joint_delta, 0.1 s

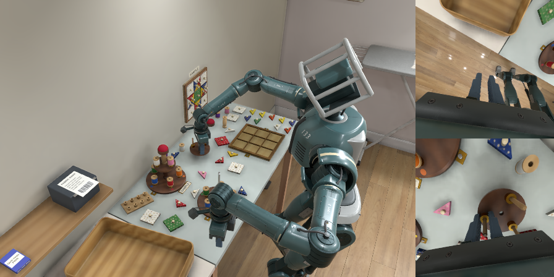R joints 95 30 -123 70 -74 64 11, 561 -234 63, 0 0 -100, 40 -91 0, 18. L joints 116 81 -106 106 -84 98 19, 391 428 246, 0 0 -100, -9 -100 0, 15. Torso joints 409. Base. Camera 315 1167 1241, 12 -78 -61, -99 -14 -1

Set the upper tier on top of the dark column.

R555509513565502539513482 L500500500500500500500500 B500500500
